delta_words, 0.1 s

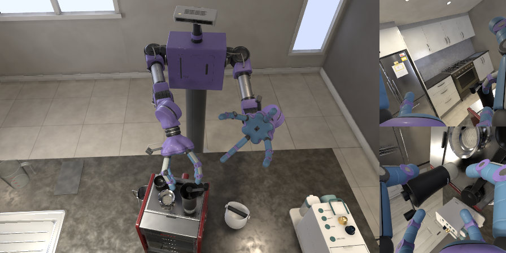R -21 954 566, 24 67 -71, 67 41 62, 115, tips 0 -68 179, 67 0 179, 0 67 179, -67 0 179. L 187 756 610, -58 -35 -74, -66 -33 68, 195, tips 0 110 179, 146 0 157, 0 -110 179, -146 0 157. Camera 2289, 0 75 66, 100 0 0

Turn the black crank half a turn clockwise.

R right 8 down 20 near 18 tipaway 0 close 5t500504500i495500499m500495499r505500499 L left 6 near 16 ccw 1t500500500i499500500r501500500
